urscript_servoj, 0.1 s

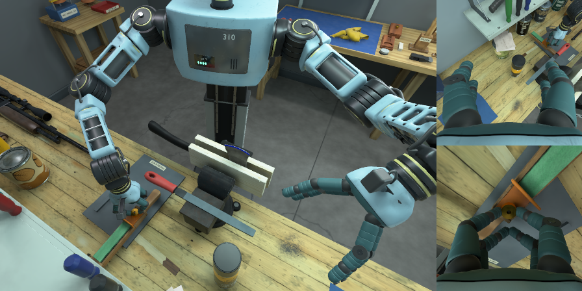R joints 58 36 -69 82 -116 87 -71, 522 -191 53, 0 0 -100, 39 -92 0, 18, tips 18 -18 130, 19 17 130, -19 6 126, -19 -6 126. L joints 73 44 -33 68 -87 90 -132, 623 264 388, 36 -65 -67, -87 -49 0, 112, tips 19 66 131, 19 -66 131, -19 -66 131, -19 66 131. Torso joints 793. Base. Camera 782 142 753, -62 -13 -77, -20 98 0
servoj([1.0049, 0.6290, -1.2061, 1.4346, -2.0187, 1.5151, -1.2410]) # right
rq_move(214) # right
set_thumb([0.018, -0.018, 0.130]) # right
set_index([0.019, 0.017, 0.130]) # right
set_middle([-0.019, 0.006, 0.126]) # right
set_ring([-0.019, -0.006, 0.126]) # right
servoj([1.2683, 0.7654, -0.5783, 1.1830, -1.5144, 1.5717, -2.3024]) # left
rq_move(0) # left
set_thumb([0.019, 0.066, 0.131]) # left
set_index([0.019, -0.066, 0.131]) # left
set_middle([-0.019, -0.066, 0.131]) # left
set_ring([-0.019, 0.066, 0.131]) # left
set_torso([0.793])
set_base([0.000, 0.000, 0.0000])

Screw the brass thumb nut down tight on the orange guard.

servoj([1.0018, 0.6246, -1.2087, 1.4287, -2.0221, 1.5092, -1.2403]) # right
rq_move(247) # right
set_thumb([0.018, -0.005, 0.126]) # right
set_index([0.019, -0.003, 0.122]) # right
set_middle([-0.019, -0.001, 0.123]) # right
set_ring([-0.019, 0.001, 0.123]) # right
set_base([0.000, 0.000, -0.0003])
